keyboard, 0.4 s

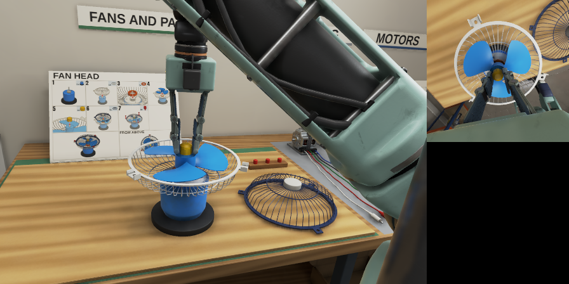R -42 247 623, -1 100 0, 99 1 16, 26. Base. Camera 447, 3 36 93, 100 -7 0

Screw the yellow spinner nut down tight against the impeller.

> q1 z12
